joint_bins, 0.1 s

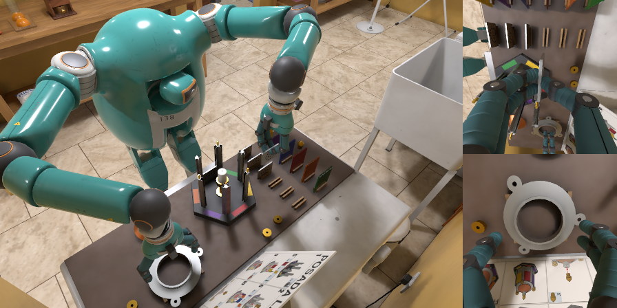R joints 86 65 -70 85 93 -87 -52, 536 -286 87, -1 1 -100, 0 100 1, 104, tips 0 -61 145, 12 60 147, -12 60 147. L joints 111 43 -78 80 -72 95 59, 501 68 206, -7 0 -100, 100 -2 -7, 0, tips 0 8 144, 12 -7 146, -12 -7 146. Torso joints 468. Base. Camera 847 -362 777, -51 44 -74, 65 76 0

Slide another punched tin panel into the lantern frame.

128 128 128 128 128 128 128 211 128 128 128 128 128 128 128 128 128 134 116 129 117 130 131 131 1 128 128 128 128 128 128 128 128 128 128 128 128 128
